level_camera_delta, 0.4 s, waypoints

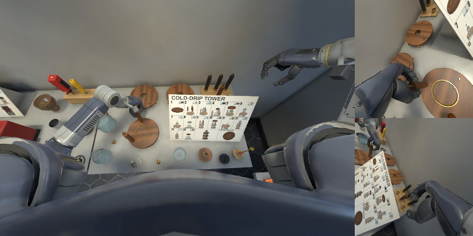R 349 374 327, -3 100 4, -68 -5 74, 33, tips 15 23 125, 24 71 125, 6 71 125, -10 40 66, -22 39 59. L -224 634 311, -13 96 -23, -44 -27 -86, 20, tips 16 -30 124, 24 -64 125, 6 -64 125, -9 -40 60, -21 -40 54. Base. Head -3 66. Camera 767, 0 91 41, 100 0 0

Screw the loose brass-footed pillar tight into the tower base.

R500500500500500500501t500499500m500500500r500500499l500500500 L500500499500606499485t499489497i499503499m500505499r500499497l500499498 B500500500
